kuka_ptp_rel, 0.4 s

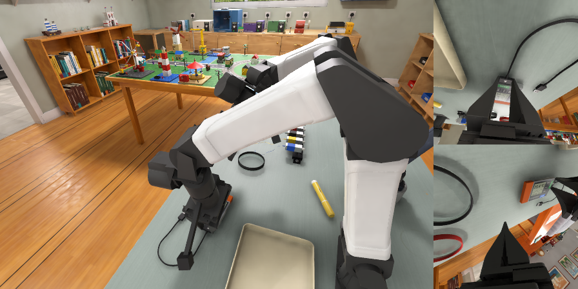R joints 45 42 63 40 81 35, 413 128 73, 27 50 -82, -28 86 43, 0. L joints -10 16 109 57 71 -95, 380 341 18, 2 -32 -95, 100 9 -1, 26. Camera 207 589 478, 40 -71 -58, -88 -47 -3

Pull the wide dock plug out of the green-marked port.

R: PTP_REL {A1 0.00, A2 1.00, A3 -0.26, A4 -1.30, A5 -0.15, A6 0.28}
L: PTP_REL {A1 6.15, A2 -6.18, A3 7.34, A4 -7.70, A5 0.58, A6 21.09}
L: GRIP(14.8)
